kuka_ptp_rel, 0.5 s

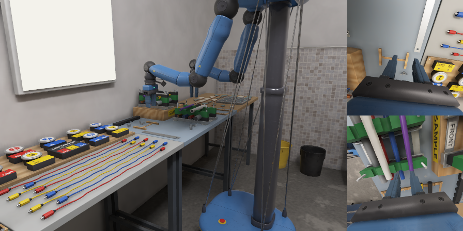R joints 0 7 103 0 -109 90, 471 -207 162, 0 0 -100, 100 1 0, 28. L joints 0 17 89 0 -106 0, 537 224 160, 1 -1 -100, 0 100 -1, 42. Torso joints 805. Base. Camera -392 1424 456, 52 -82 -23, -84 -54 -1

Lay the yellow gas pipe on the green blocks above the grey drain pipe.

R: PTP_REL {A1 -2.13, A2 0.03, A3 0.55, A4 -0.83, A5 -0.55, A6 1.86}
L: PTP_REL {A1 1.82, A2 -0.15, A3 -0.27, A4 0.82, A5 0.44, A6 -1.60}
SET_base({forward 11.3, left -35.8, turn_left -4.29})
